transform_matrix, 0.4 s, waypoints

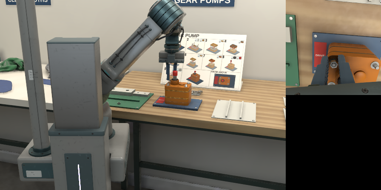R 381 -312 106, 0 0 -100, -14 -99 0, 17. Camera -1068 -211 492, 95 2 -31, 2 -100 -1
matrix: 0.991 -0.137 0.001 0.381 -0.137 -0.991 0.001 -0.312 0.001 -0.001 -1.000 0.106; gripper: 0.017

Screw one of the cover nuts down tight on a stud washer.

matrix: 0.693 0.721 0.001 0.379 0.721 -0.693 0.002 -0.306 0.002 0.000 -1.000 0.106
